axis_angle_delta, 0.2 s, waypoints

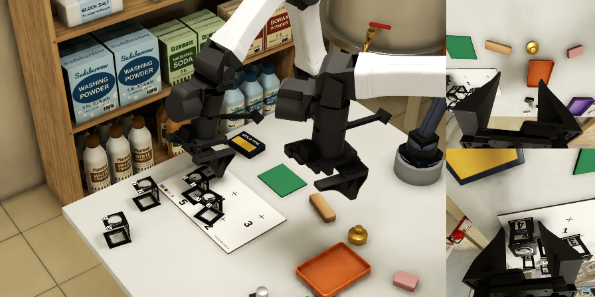R 391 -212 18, 24 3 -97, -18 98 -1, 66. L 261 73 136, 5 2 -100, 3 100 2, 75. Camera 929 887 1057, -36 -69 -63, -88 47 -1

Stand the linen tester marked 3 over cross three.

right position: 0.0 0.0 1.2; rotation: -0.26 0.97 0.00 0.1; gripper: 6.6
